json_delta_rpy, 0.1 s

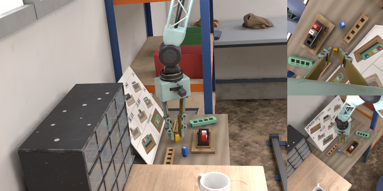R 691 86 48, 0 0 -100, 88 48 0, 30. Camera 501 1430 804, 20 -90 -39, -98 -18 -10

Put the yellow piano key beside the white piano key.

{"arm": {"grip": 0.04}}
